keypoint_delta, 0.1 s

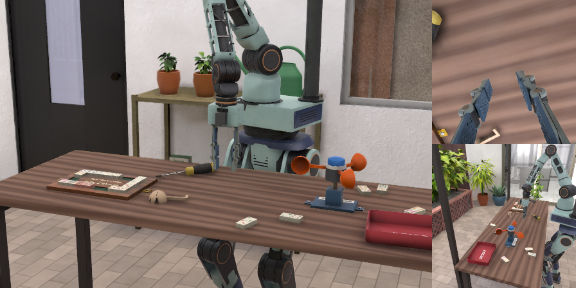R 30 512 1805, -1 100 0, 93 1 -36, 46. Base. Camera 590, 0 24 97, 100 0 0

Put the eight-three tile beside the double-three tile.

R552499496502500500502500500 B500500500
